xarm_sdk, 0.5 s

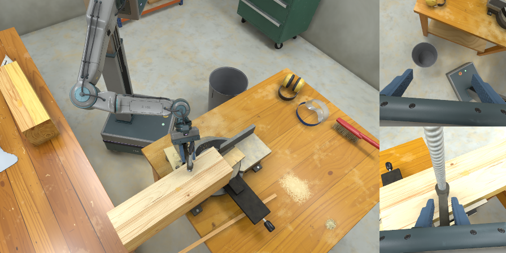R 469 -675 983, 27 -61 -74, -91 -41 0, 32. L 443 386 1322, 28 -29 -92, -52 -84 11, 110. Camera 525 -1190 1962, -6 56 -82, 99 17 4
right.set_servo_cartesian([469.1, -674.6, 983.0, 179.7, -41.9, -65.3])
right.set_gripper_position(244)
left.set_servo_cartesian([443.1, 386.5, 1322.4, 172.9, -22.7, -29.0])
left.set_gripper_position(850)

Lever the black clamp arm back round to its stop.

right.set_servo_cartesian([468.5, -675.1, 983.6, 180.0, -42.0, -65.9])
right.set_gripper_position(0)
left.set_servo_cartesian([443.2, 386.4, 1322.4, 172.9, -22.8, -29.0])
